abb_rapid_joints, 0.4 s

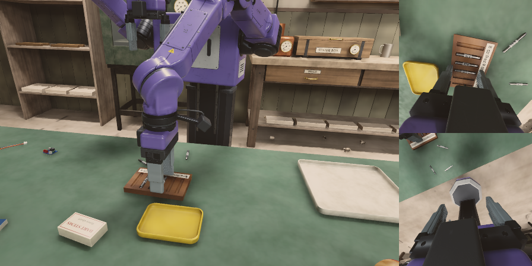R joints 139 30 75 113 100 103 -136, 356 -48 1036, 0 0 -100, 0 -100 0, 94. L joints 121 -13 5 68 19 -61 -53, 601 120 786, 0 0 -100, -99 -16 0, 59. Torso joints 644. Camera 1007 351 1096, -86 -31 -40, -35 94 3
T_ROB_R: MoveAbsJ [138.6,30.1,74.7,113.5,100.3,102.6,-136.4], vmax, fine, tool0;
T_ROB_R: g_MoveTo 94.0;
T_ROB_L: MoveAbsJ [120.9,-13.1,4.7,68.4,19.5,-60.6,-53.1], vmax, fine, tool0;
T_ROB_L: g_MoveTo 59.1;
Set_torso [644.2];

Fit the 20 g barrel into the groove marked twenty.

T_ROB_R: MoveAbsJ [138.6,30.0,74.6,113.3,100.3,102.7,-136.5], vmax, fine, tool0;
T_ROB_L: MoveAbsJ [122.5,-13.1,6.9,67.0,18.7,-64.1,-49.7], vmax, fine, tool0;
